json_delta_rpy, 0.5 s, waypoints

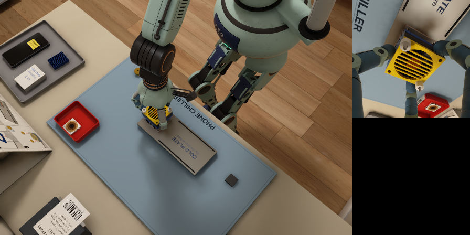R 431 195 87, 1 -1 -100, 96 27 1, 61, tips 0 -33 146, 36 21 146, -36 21 147. Base. Camera 602 598 888, -23 -40 -89, -86 51 -1

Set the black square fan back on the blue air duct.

{"arm": {"position": {"x": 0.0, "y": 0.0, "z": -0.9}, "rotation": {"roll": -0.1, "pitch": 0.0, "yaw": 0.0}, "grip": 0.55, "thumb": {"thumb_x": 0.0, "thumb_y": -13.2, "thumb_z": -0.1}, "index": {"index_x": 4.6, "index_y": 2.7, "index_z": 0.0}, "middle": {"middle_x": -4.6, "middle_y": 2.3, "middle_z": 0.0}}, "base": {"forward": 0.1, "left": 0.0, "turn_left": 0.0}}
